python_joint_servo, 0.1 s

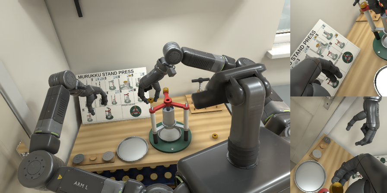R joints 110 16 -72 85 99 -75 2, 484 67 288, 0 -1 -100, 33 94 -1, 19, tips 15 28 124, 24 62 125, 7 64 126, -10 43 55, -22 42 51. L joints 112 54 -79 79 108 -79 -22, 567 287 271, 0 0 -100, -65 76 0, 59, tips 15 -10 124, 24 -84 125, 7 -84 125, -10 -41 66, -21 -39 60. Torso joints 199. Base. Camera -173 287 794, 78 -23 -58, -36 -93 -11
right.servo_j([1.928, 0.287, -1.254, 1.490, 1.736, -1.316, 0.041])
right.gripper.move(0.019)
right.move_thumb(0.015, 0.028, 0.124)
right.move_index(0.024, 0.062, 0.125)
right.move_middle(0.007, 0.064, 0.126)
right.move_ring(-0.010, 0.043, 0.055)
right.move_little(-0.022, 0.042, 0.051)
left.servo_j([1.955, 0.949, -1.379, 1.372, 1.888, -1.379, -0.384])
left.gripper.move(0.059)
left.move_thumb(0.015, -0.010, 0.124)
left.move_index(0.024, -0.084, 0.125)
left.move_middle(0.007, -0.084, 0.125)
left.move_ring(-0.010, -0.041, 0.066)
left.move_little(-0.021, -0.039, 0.060)
torso.move(0.199)
base.move(0.000, 0.000, 0.000)

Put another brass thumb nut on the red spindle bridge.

right.servo_j([1.913, 0.296, -1.256, 1.509, 1.727, -1.302, 0.047])
right.gripper.move(0.005)
right.move_thumb(0.017, 0.050, 0.117)
right.move_index(0.022, 0.052, 0.122)
right.move_middle(0.006, 0.052, 0.121)
right.move_ring(-0.010, 0.043, 0.056)
right.move_little(-0.021, 0.041, 0.051)
left.move_thumb(0.015, -0.009, 0.124)
